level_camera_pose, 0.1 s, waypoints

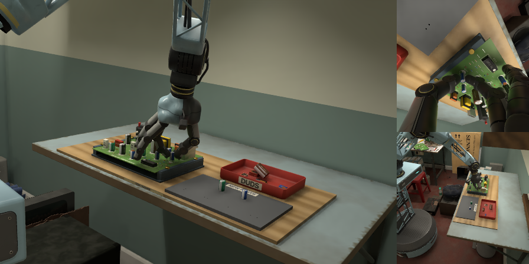R -44 343 1066, -8 96 26, -99 -5 -12, 7, tips 0 -16 176, 30 95 176, 0 14 178, -30 95 176. Base. Camera 1213, 2 26 97, 100 -8 0
R489586516492596526401495488007t500500500i500500500m500500500r500500500 B500500500

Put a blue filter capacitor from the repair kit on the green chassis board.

R489586516492596526401495488000t500507496m500487494 B501500500
